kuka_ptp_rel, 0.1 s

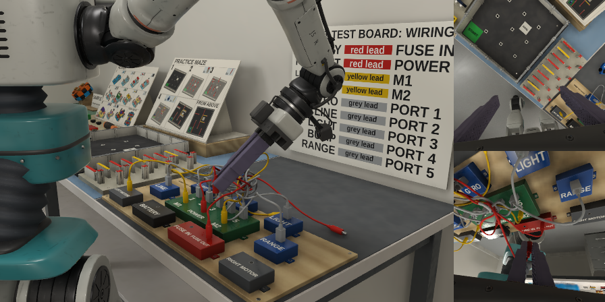R joints 56 142 -103 119 132 -82 34, 3 -404 123, -13 68 -72, -98 -18 0, 10. L joints 121 1 -95 69 -59 97 -111, 439 -43 330, 0 0 -100, 0 -100 0, 128. Torso joints 337. Base. Camera -709 -447 364, 97 4 -25, 4 -100 0

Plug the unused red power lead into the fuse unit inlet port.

R: PTP_REL {A1 0.19, A2 -0.73, A3 -1.75, A4 2.19, A5 -1.05, A6 2.91, A7 1.22}
R: GRIP(0.4)
L: PTP_REL {A1 0.00, A2 0.05, A3 0.00, A4 0.06, A5 0.00, A6 -0.02, A7 0.01}
